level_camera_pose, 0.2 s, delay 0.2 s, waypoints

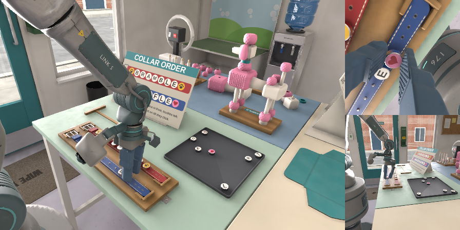R -110 503 506, -7 99 -15, -44 -17 -88, 22. Base. Camera 1370, 2 50 87, 100 -4 0
R472626376493599485456483412022 B500500500

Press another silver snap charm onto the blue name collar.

R472628376492599485454484413012 B500499500
